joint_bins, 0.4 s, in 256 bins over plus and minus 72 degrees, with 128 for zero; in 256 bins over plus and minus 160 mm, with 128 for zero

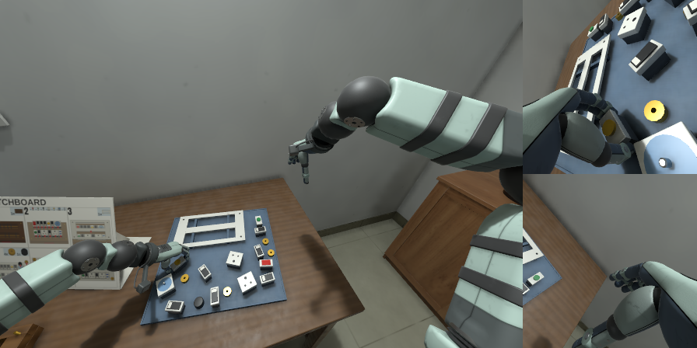R joints 153 40 57 99 71 -17 -33, 511 -232 1127, 0 0 -100, 100 0 0, 81, tips 13 -10 103, 18 89 104, 3 90 105, -11 90 102. L joints 90 55 79 104 42 -2 -96, 504 174 814, 0 0 -100, -58 81 0, 38, tips 13 -14 105, 20 -65 105, 5 -65 105, -8 -34 51. Torso joints 664. Base. Camera 139 -22 1413, 78 -21 -59, -26 -97 0

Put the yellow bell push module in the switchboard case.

128 128 128 128 128 128 128 255 128 128 128 128 128 128 128 128 128 128 128 128 130 129 130 129 131 127 129 73 128 128 127 128 128 128 128 128 128 128 128 127 128 128 128 128
